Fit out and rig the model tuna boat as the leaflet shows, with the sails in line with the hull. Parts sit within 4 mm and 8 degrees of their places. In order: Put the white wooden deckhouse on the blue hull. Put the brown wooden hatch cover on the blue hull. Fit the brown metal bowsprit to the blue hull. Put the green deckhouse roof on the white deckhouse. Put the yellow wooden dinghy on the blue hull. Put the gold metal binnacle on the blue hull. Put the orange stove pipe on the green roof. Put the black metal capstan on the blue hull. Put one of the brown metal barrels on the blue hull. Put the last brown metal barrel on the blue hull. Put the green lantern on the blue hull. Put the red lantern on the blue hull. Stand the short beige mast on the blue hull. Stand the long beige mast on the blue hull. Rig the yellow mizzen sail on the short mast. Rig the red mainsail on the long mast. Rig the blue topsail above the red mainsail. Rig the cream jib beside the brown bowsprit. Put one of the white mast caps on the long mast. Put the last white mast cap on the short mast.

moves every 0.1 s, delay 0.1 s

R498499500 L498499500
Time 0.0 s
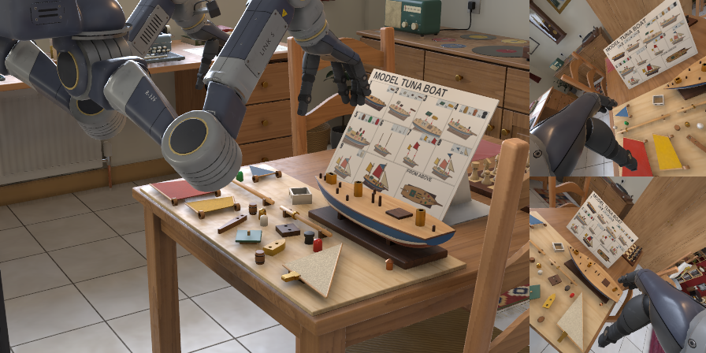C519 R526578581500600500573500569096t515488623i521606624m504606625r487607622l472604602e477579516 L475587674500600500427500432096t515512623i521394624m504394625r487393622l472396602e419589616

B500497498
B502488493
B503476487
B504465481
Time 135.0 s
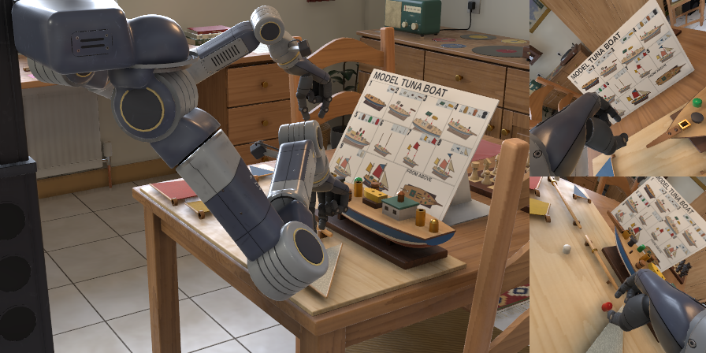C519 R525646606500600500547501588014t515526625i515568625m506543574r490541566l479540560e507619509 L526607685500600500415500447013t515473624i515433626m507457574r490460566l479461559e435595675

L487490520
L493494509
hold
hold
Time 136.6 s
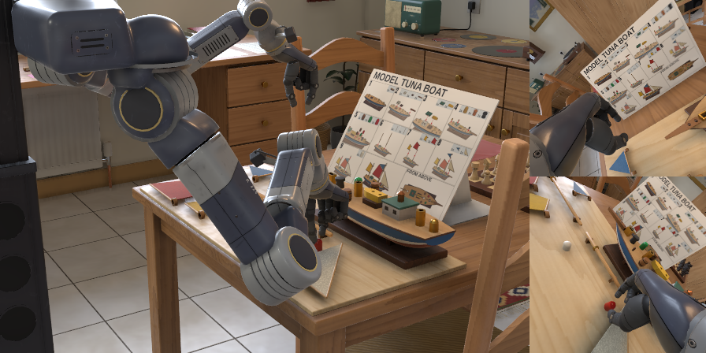C519 R525651607500600500548500588013t515527624i515568625m506543574r490541566l479540560e505621508 L520603694500600500415500447013t515473624i515433626m507457574r490460566l479461559e432594677

R499511499t500501500l500499500
R499506499t501503499i501496499
Rt500499500i500499500
hold
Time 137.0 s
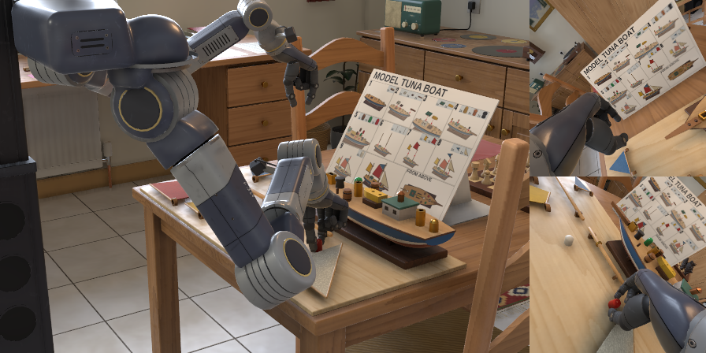C519 R525654606500600500548500588008t515530624i516564625m506543574r490541566l479539560e503622508 L520603694500600500415500447013t515473624i515433626m507457574r490460566l479461559e432594677

Rt500501501i500498501
Rt500503500i500496500
Rt500504500i500495500
Rt500505500i501494500
Rt500501499i500497499
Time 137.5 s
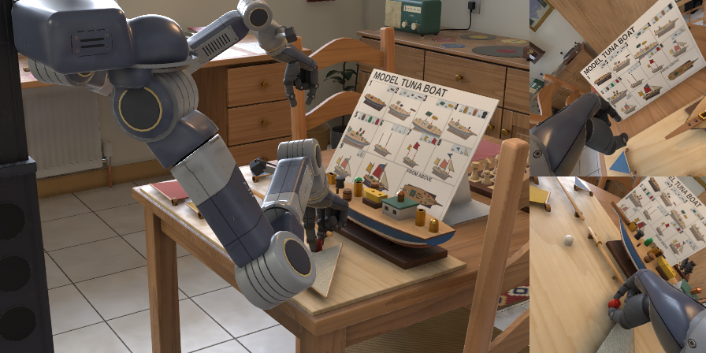C519 R525654606500600500548500588006t515531624i515562626m506543574r490541566l479539560e503622508 L520603694500600500415500447013t515473624i515433626m507457574r490460566l479461559e432594677

Rt501505498i501494497m500500498r500500498l500501498
Rt500505498m500500497r500500497l501500497
Rt501507499i501494499m500500497r500500497l501500497
Rt500507499m500500497r500500497l501500497
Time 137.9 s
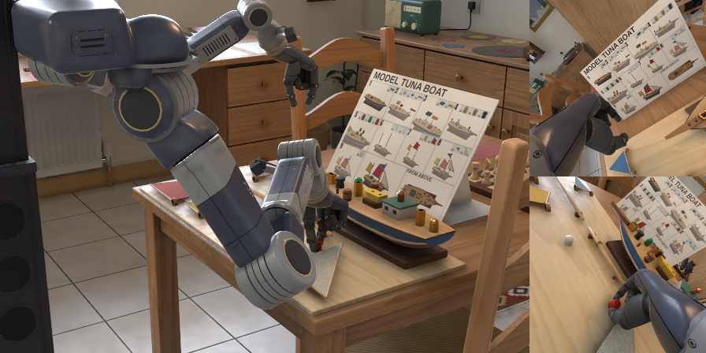C519 R525654606500600500548500588005t515531624i516561625m506543573r490541564l479539558e503622508 L520603694500600500415500447013t515473624i515433626m507457574r490460566l479461559e432594677

Rm500500497r500500497
Rm500500497l500501498
R500498500
R500489500500501500500m500500498r500501499l500501499
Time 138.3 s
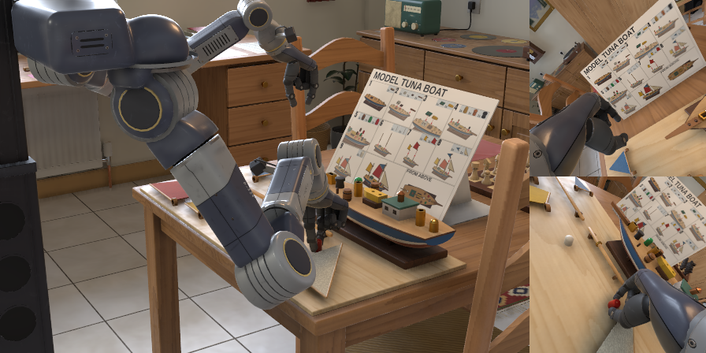C519 R525654606500600500548500588005t515532625i516561626m506544569r490540561l479539555e503622508 L520603694500600500415500447013t515473624i515433626m507457574r490460566l479461559e432594677

R501478503500502500500
R504469512500506500500e522487519
R507465521500512500500e528482531
R510463528500516500500e529479541
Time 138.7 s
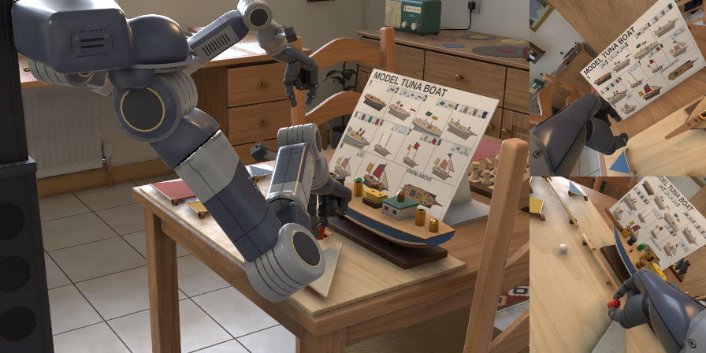C519 R526646609500600500551500586005t515532625i516561626m506544567r490541560l479540554e508619512 L520603694500600500415500447013t515473624i515433626m507457574r490460566l479461559e432594677

R512463533500517500500e526476547
R513469537500518500500e520474551 L499499499
R514477541500518499500e513474552
R514488542500517499500e505477550
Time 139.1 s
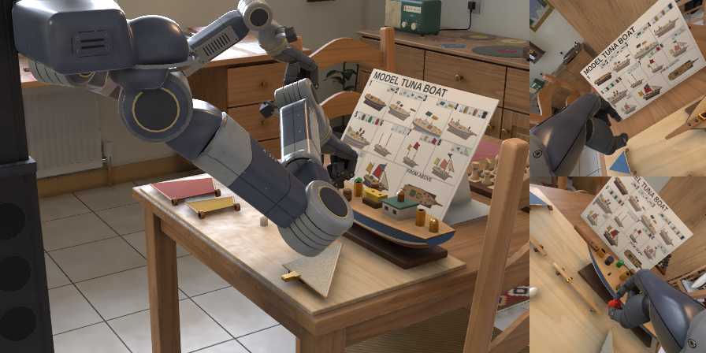C519 R532631623499600500571501570005t515532625i516561626m506544567r490541560l479540554e519609531 L520603694500600500415500447013t515473624i515433626m507457574r490460566l479461559e432594677

R514497539501515499500e499482543
R509506525501510499500
R505511510
R502509501500501500500t502506498r499501499
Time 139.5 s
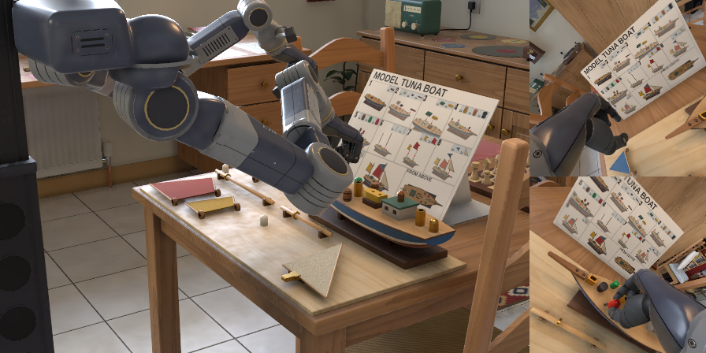C519 R537629639500600500585500553005t515532624i516561626m506544567r490541560l479540554e520601549 L520603695500600500415500447013t515473624i515433626m507457574r490460566l479461559e432594677

hold
hold
R500499499501500499500
hold
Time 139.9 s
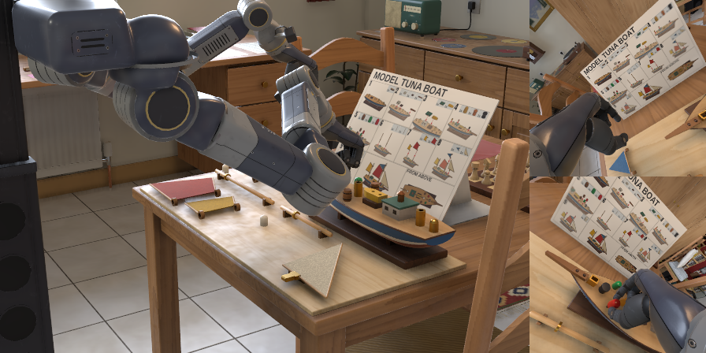C519 R538632640500600499585500552005t516532624i516561626m506544567r490542559l479540554e519602550 L520603694500600500415500447013t515473624i515433626m507457574r490460566l479461559e432594677

hold
R499502499
R500504499
R500505499
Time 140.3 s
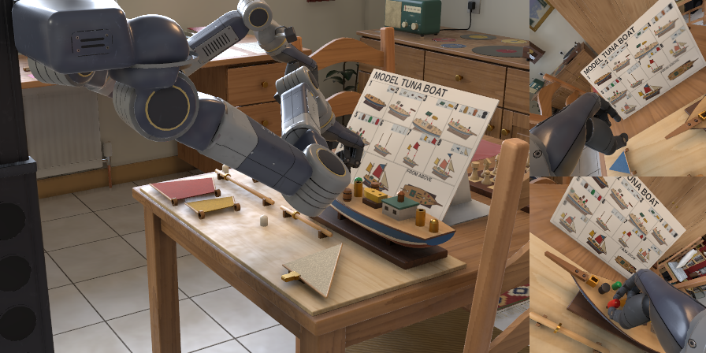C519 R538632640501600500585499552005t516532624i516561626m506544567r490542559l479540554e519603550 L520603694500600500415500447013t515473624i515433626m507457574r490460566l479461559e432594677

R500504498
R499504498
R499505499
hold
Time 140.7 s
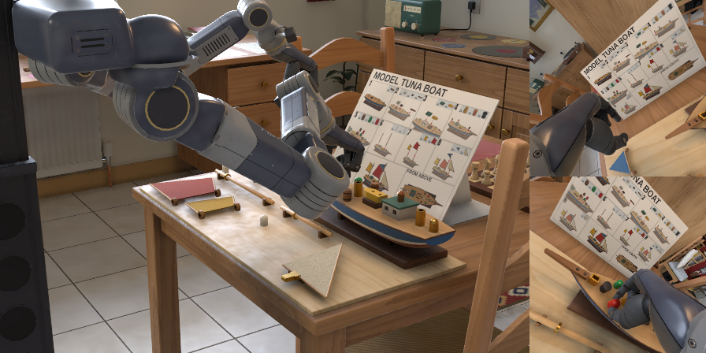C519 R538634640501600500585499552005t516532624i516561626m506544567r490542559l479540554e519604549 L520603694500600500415500447013t515473624i515433626m507457574r490460566l479461559e432594677

hold
Rt499506499
hold
R500499499
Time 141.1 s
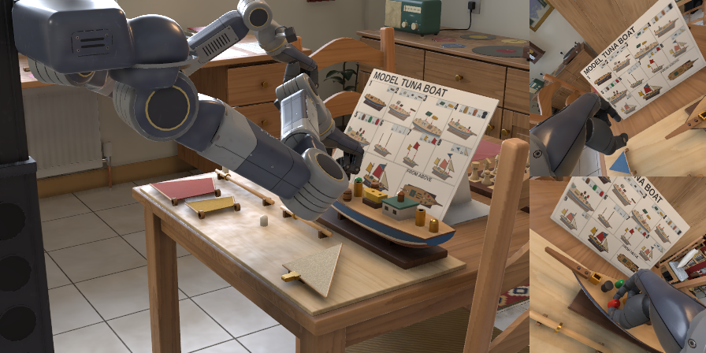C519 R538635640501600500585500552005t516532624i516561626m506544567r490542559l479540554e518604549 L520603694500600500415500447013t515473624i515433626m507457574r490460566l479461559e432594677

R500503499
R500506499t500505499i500496499
Rt500502500i500499500
R500502498t500499500i500501500
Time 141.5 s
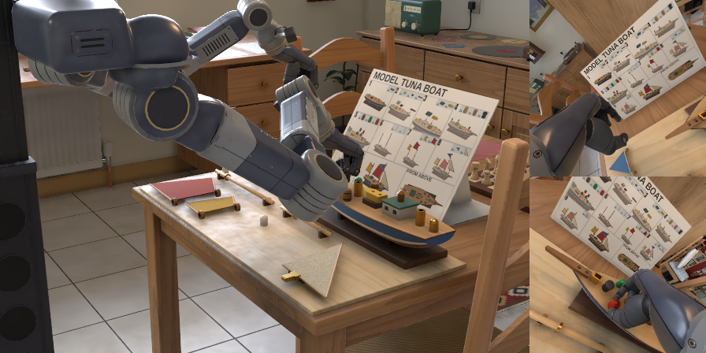C519 R538636640501600500585499552005t515531625i516560626m506544567r490542559l479540554e518605549 L520603694500600500415500447013t515473624i515433626m507457574r490460566l479461559e432594677

Rt500498500i500502500
Rt500497500i500504500
Rt500496500i499505500
Ri499506500m500500502r500499503l500500502
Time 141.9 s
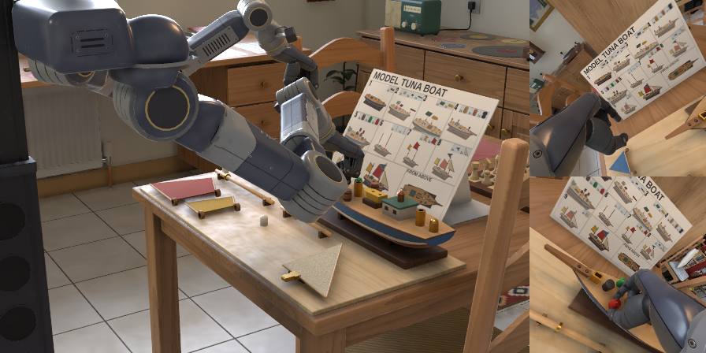C519 R538637640501600500585499552009t515529625i516562626m506544567r490542559l479540554e518605549 L520603694500600500415500447013t515473624i515433626m507457574r490460566l479461559e432594677

Rt500499499i499503499m500500505r500499505
Rm500500505
Rm500500504r500499503l500500502
Ri500499500r500500502
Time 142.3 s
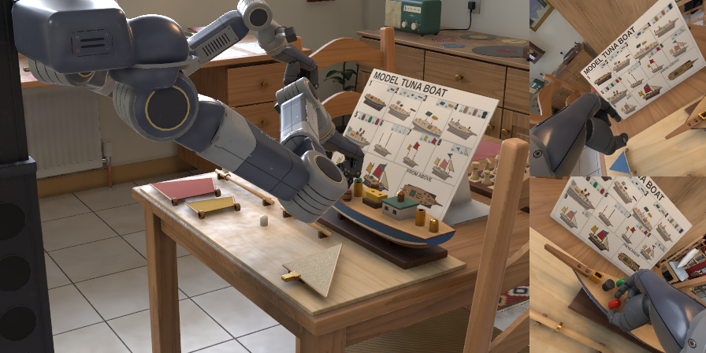C519 R538637640501600500585499552014t515527624i515567625m506543571r490541563l478540556e518605549 L520603694500600500415500447013t515473624i515433626m507457574r490460566l479461559e432594677

Rm500500502r500500502l500500502
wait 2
Rl501499501 Lt500502500i500499500m499500501
Lt499510502i500489502m499499512
Lt499523502i503476502m498487534
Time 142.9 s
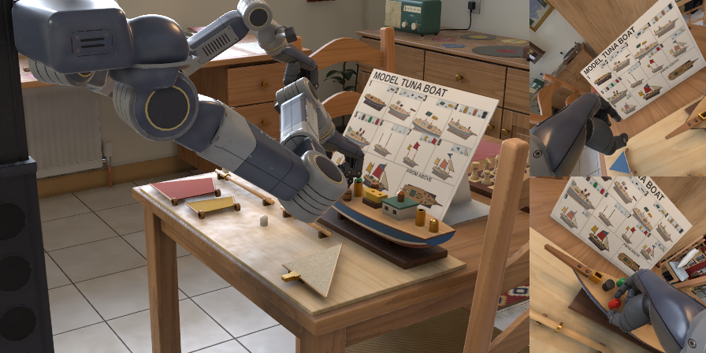C519 R538637640501600500585499552013t515527624i515567625m506543574r490541566l478540559e518605549 L520603694500600500415500447015t515474624i515432626m506457575r490460566l479461559e432594677

Rl500499501 Lt500532499i506469499m499458546
Lt501529497i506475497m500446537
Li506485497m502453516
Lm502474502
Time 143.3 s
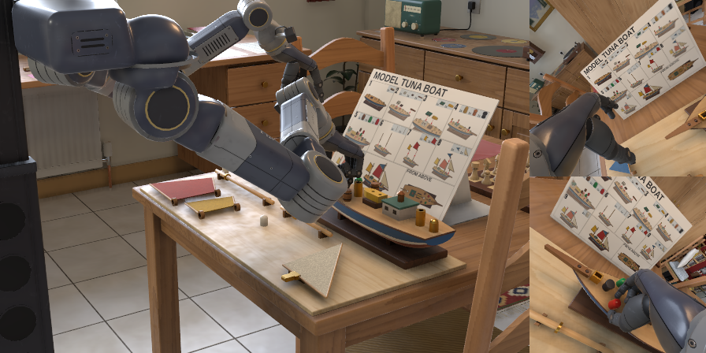C519 R538637640501600500585499552013t515527624i515567625m506543574r490541566l478539560e518605549 L520603694500600500415500447089t515508624i521398625m505411626r490460566l479461559e432594677

hold
hold
R500492499 L499499490t500498501i500502501m500501500
R500484499 L499499480501500499500t500493502i500505501m500505500r500499498l500500498
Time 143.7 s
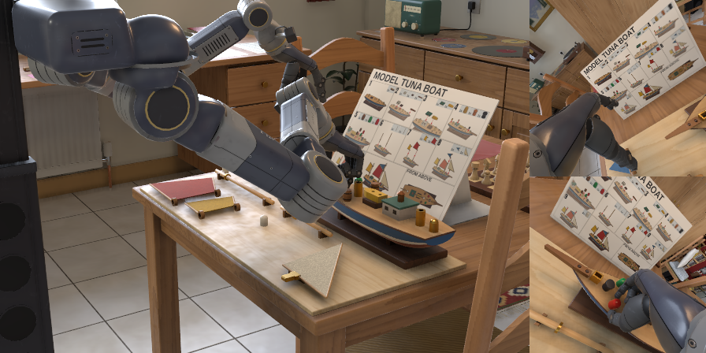C519 R538637640501600500585500552013t515527624i515567625m506543574r490541566l478539560e518605549 L520603694500600500415500447096t515512623i524396625m507394625r490460566l479461559e432594677

R499479499 L499499475501501498500t500499500i500501500m499500500r501500500l500501500
R500477497 L499499475501501498500t500494501i500503500m500503500r500500499l500500499
R508477487502499498500e509493489 L500500476501500499500t500497500m500503500r500500501l500500501e502503498
R517480476504497496500 L500500476501500499500t500497501i500501500m500501500
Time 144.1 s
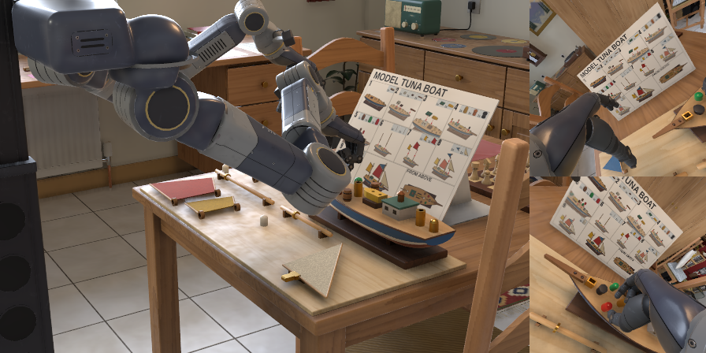C519 R538628639501600501585499553013t515527624i515567625m506543574r490541566l478539560e519602550 L520603684503600501415503448094t515507624i524400625m506397625r490460565l478461559e432597676

R523483466505496494500 L500499475501500499500t500495501i500502500m500502500r500500498l501500499
R526484461506495493500 L499500475501500499500t500498500i500504500m500505500r500500501l501500500
R528485460506495492500e501510454 L499501477501500498500i500505500m500504500r500500501
R528485460506495492500e498508454 L499503478t500496500i500504500m500505500l500500501
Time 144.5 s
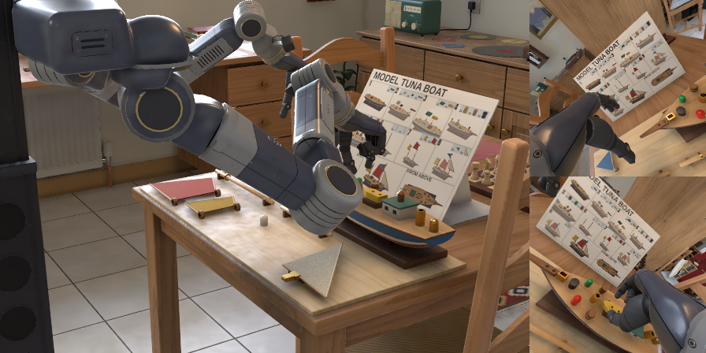C519 R549620625510599509581486557013t515527624i515567625m506543574r490541566l478539560e522604535 L520604674505600503415505448085t515503625i523404626m506402625r490460565l479461559e433599674

R527485460506495493500e493509455 L499505479501500499500t500494500i500504500m500505500
R527486460506495493500e490509458 L499506480501500499500t500495499i500504500
R527486460506495492500e487508460 L499507481501500498500t500496499i500504500m500505500
R527485460507495492500e485507462 L499509481t500499499i500504500m500505500
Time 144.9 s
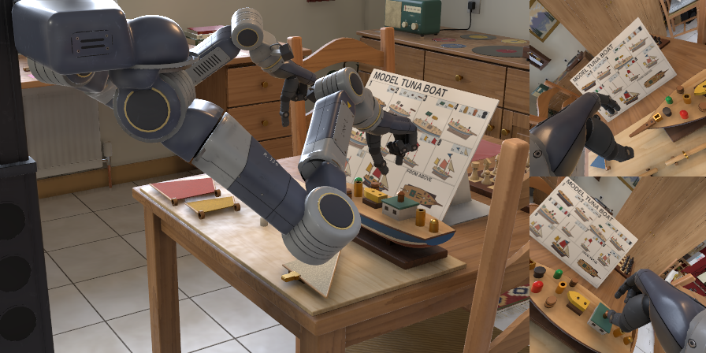C519 R562614608521596519574472561013t515527624i515567625m506543574r490541566l478539560e519608515 L520606665507600504415508448074t515497625i523409626m506407625r490460566l479461559e434602672

R528485460507496493500e485505465 L499511481501500499500t500498500i500504500m500505500
R528486461506496493500 L499512483501500499500t499497500i500504500m500505500
R526486464506495493500 L499514484501500498500t500496500i500504500m500505500
R523488467505496493500 L499515484i500504500m500505500
